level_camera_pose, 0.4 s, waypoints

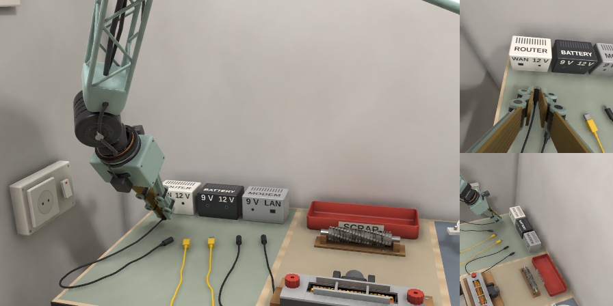R -174 465 1086, 23 80 56, 93 0 -38, 11. Camera 525, -1 29 96, 100 4 0
R457616521523580556593500462011

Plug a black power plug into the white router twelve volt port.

R462617531518580558596500471000
